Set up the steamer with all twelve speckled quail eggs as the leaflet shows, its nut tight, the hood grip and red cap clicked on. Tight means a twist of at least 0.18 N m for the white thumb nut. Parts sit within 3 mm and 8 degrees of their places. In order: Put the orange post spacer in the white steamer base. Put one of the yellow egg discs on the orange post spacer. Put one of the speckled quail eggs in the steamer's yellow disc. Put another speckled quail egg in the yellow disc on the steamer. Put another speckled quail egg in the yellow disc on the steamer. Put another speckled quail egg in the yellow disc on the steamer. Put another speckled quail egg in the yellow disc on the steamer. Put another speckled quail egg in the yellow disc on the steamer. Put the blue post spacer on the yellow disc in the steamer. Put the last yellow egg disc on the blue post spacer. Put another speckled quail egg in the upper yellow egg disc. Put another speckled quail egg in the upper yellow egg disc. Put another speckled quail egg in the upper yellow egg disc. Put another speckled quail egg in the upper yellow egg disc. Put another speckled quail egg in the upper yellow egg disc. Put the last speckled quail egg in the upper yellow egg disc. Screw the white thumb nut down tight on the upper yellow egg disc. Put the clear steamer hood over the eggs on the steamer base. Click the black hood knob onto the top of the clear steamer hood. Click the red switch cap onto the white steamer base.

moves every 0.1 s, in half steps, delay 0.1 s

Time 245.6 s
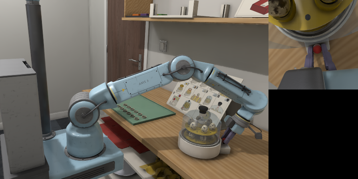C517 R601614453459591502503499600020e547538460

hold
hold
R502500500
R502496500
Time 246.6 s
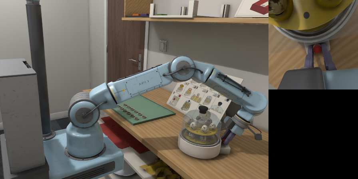C517 R601615453459591502503500600020e547539461

R502482500e496490493
R500478500e496488493
R500480500e495490497
R500488502
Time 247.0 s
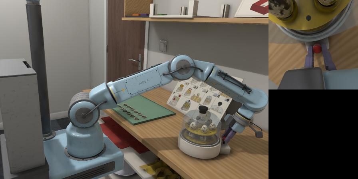C517 R601612453459591502503500600020e546537460

R500496500
hold
hold
R500508500
R500516500
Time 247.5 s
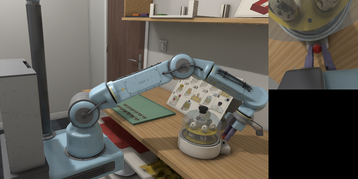C517 R601610453459591502503500600020e546536460

R500520500
R500518500
R500516500
R500514500
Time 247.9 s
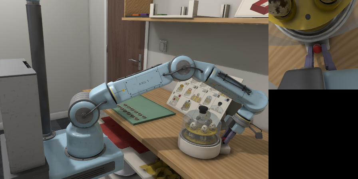C517 R601614453459591502503499600020e547538460

R500516500
R502514500
R502510500
hold
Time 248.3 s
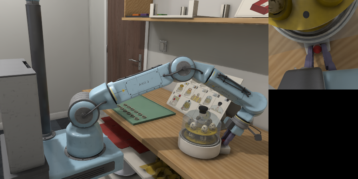C517 R601616453459591502503499600020e547539460

R502506500
R502502500
R502498500
R502496500
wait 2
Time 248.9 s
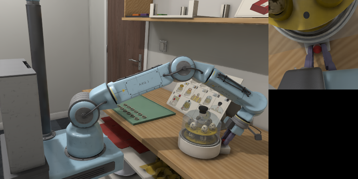C517 R601615453459591502503500600020e547539460

R502498500
hold
R502496500
R502490500
R502482500
R500478500
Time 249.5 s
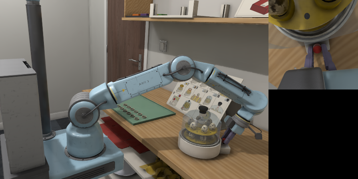C517 R602613453459591502503499600020e547538460

R500478500
R500486500
hold
hold
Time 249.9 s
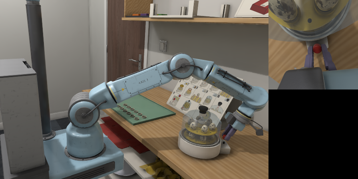C517 R601610453459591502503500600020e546536460

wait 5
R498510502
R498520502
R500522500
R500518500
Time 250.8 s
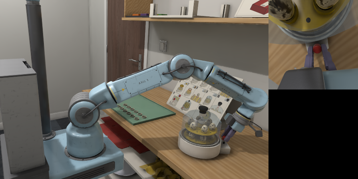C517 R601612453459591502503500600020e546537460

R500516500
R500516500
R500514500
R502514500
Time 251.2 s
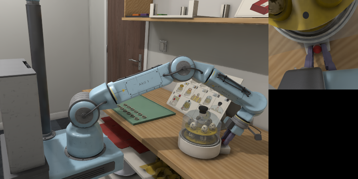C517 R601616453459591502503500600020e547539460

R502516502
R502514502
R502508502
R502504500
